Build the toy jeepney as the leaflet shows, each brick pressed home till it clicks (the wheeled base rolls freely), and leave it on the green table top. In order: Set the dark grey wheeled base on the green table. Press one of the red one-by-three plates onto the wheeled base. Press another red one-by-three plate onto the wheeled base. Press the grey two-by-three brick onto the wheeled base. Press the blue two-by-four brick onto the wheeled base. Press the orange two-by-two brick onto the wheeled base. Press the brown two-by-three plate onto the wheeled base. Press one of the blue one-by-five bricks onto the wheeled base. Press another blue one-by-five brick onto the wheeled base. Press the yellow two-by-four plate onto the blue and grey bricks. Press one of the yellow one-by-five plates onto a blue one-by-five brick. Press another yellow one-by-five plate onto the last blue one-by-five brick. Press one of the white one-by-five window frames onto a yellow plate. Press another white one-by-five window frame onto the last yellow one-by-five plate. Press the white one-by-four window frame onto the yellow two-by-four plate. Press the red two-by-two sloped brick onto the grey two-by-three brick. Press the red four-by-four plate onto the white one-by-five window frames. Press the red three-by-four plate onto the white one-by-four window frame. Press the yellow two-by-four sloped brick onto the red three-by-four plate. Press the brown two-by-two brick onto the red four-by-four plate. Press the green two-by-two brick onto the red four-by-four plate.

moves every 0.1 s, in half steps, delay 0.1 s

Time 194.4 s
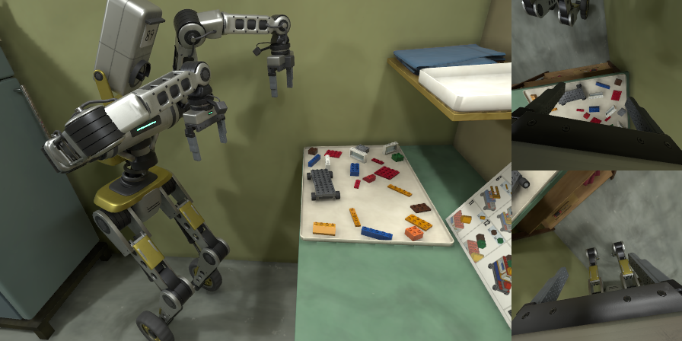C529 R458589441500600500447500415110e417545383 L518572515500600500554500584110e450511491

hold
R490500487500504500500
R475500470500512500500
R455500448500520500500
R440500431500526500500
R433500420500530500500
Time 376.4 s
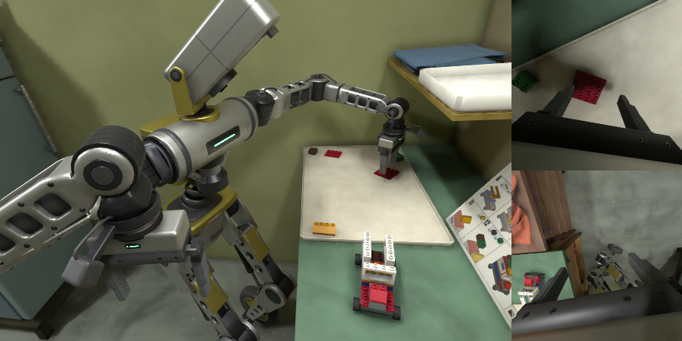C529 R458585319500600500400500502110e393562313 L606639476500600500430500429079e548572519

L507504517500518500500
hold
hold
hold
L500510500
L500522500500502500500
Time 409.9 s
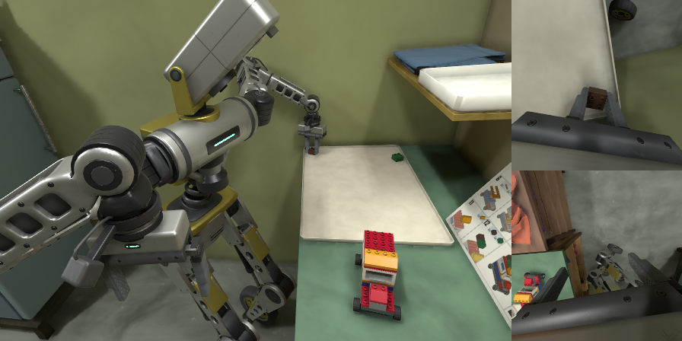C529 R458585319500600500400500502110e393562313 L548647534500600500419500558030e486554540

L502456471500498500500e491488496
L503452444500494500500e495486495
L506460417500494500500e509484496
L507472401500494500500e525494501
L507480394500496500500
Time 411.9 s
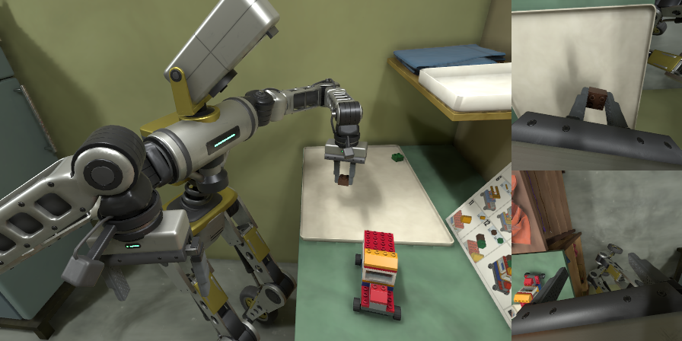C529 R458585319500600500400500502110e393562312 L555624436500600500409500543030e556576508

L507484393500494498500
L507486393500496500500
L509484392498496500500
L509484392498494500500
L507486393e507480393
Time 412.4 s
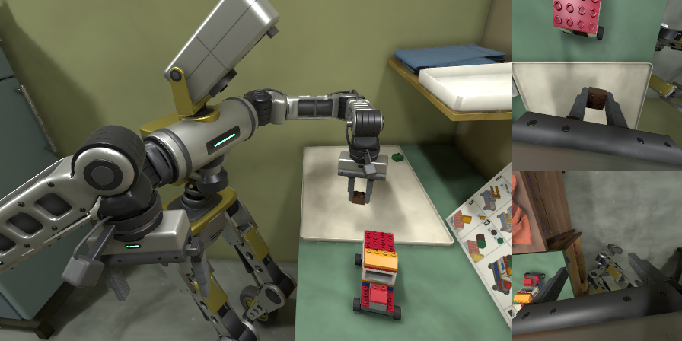C529 R458585319500600500400500502110e393562313 L557619404500600500407499537030e568579477

L506488395500496498500e500468398
L507494401500494498500
L507504413498494498500
L505516442498496500500
L504522469498496500500
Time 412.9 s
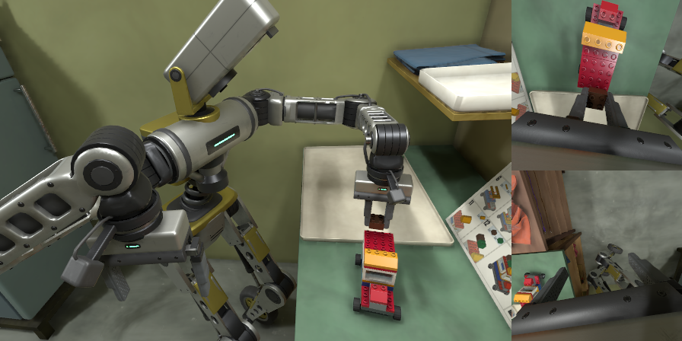C529 R458585319500600500400500502110e393562313 L559618379500600501405500533030e567574451

L502516487
L501506496
hold
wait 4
L500502500
L500504500
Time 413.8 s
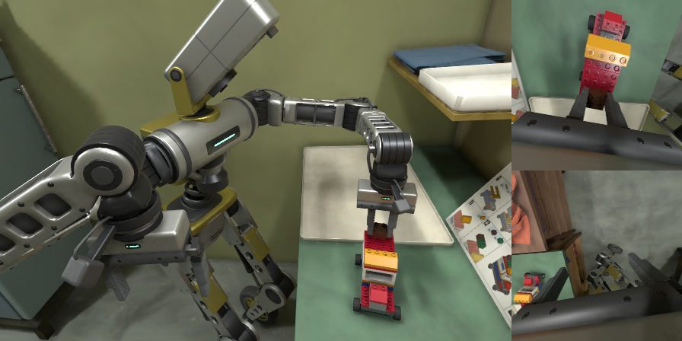C529 R458585319500600500400500502110e393562313 L559620376500600500405500531030e566575447

L500506500
L500508500
L502506500
L502504500
L500516500
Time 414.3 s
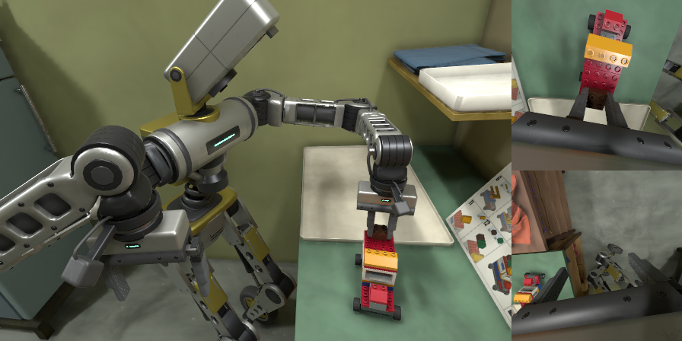C529 R458585319500600500400500502110e393562313 L559622376500600500405500531030e566576447

L498530500
L498528502
L498526502
L498516502
L500506502
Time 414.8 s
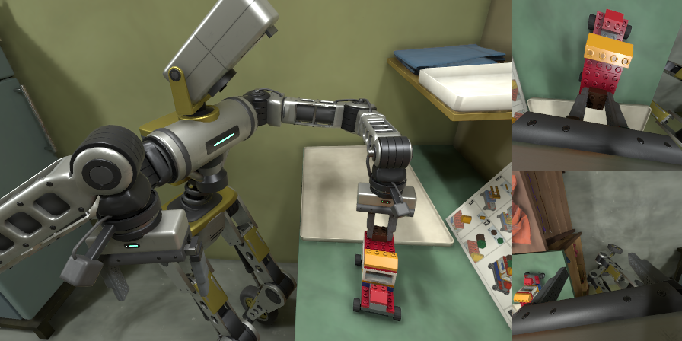C529 R457585319500600500400500502110e393562313 L559622376500600499405500531030e566577447

L500502502
hold
hold
hold
L500502502502500500510
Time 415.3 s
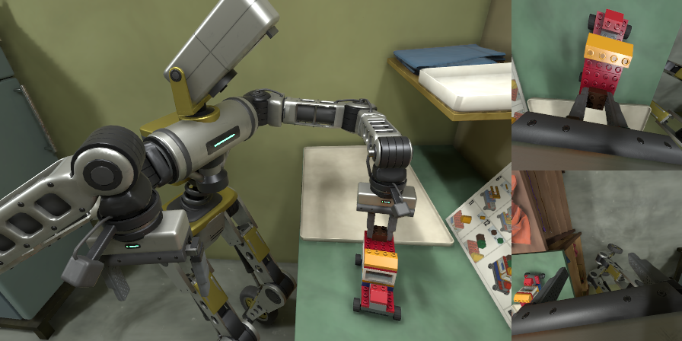C529 R458585319500600500400500502110e393562313 L559622376500600500405500531030e566577447

L500502502502500500509
L500502500500500500500
hold
L500496500
L500478500
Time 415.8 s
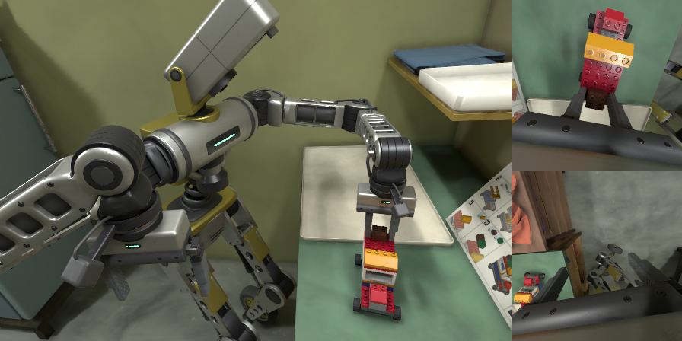C529 R458585319500600500400500502110e393562313 L559623376500600500405500531039e566577447

L501458504500498500500
L513456524500484500500
L526466550500470500500
L539488572500464500500
L545506583500462500500
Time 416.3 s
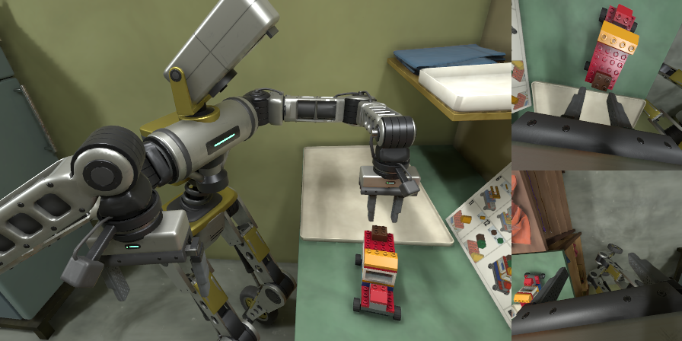C529 R458585319500600500400500502110e393562313 L563614383500600500401500517039e568573452

L546516587500462500500
L546518587500462500503
L545518585502462502500
L545520585502464502500
L545520585500464500500
